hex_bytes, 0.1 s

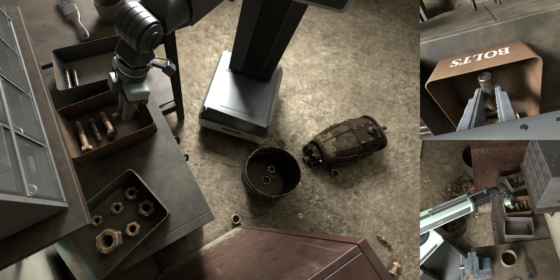R -200 541 281, -35 92 -18, 46 0 -89, 20. Camera 1490, 6 93 35, 100 -6 0

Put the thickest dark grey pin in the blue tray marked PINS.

7CA801797802829801EB6
